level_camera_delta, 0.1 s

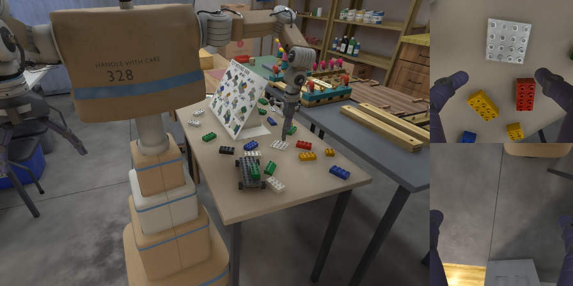R -375 297 418, 0 100 0, 92 0 40, 126, tips 0 -74 146, 0 74 147. L 285 524 880, -1 100 -1, 43 1 90, 75, tips 0 46 146, 0 -45 146. Base. Camera 604, -2 54 84, 100 3 0

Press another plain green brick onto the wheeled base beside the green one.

R500500500500500500500 L523503550501513499500t500500500i500500500 B500500500
